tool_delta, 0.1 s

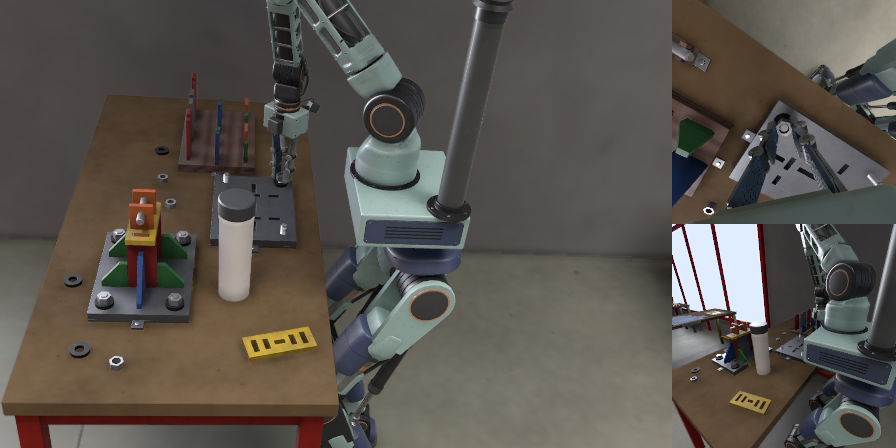R -33 1036 1725, 0 100 0, 80 0 -60, 23. Base. Camera 1839, 6 56 82, 99 -10 0

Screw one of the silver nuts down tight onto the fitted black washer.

R496500501500500555491 B500500500
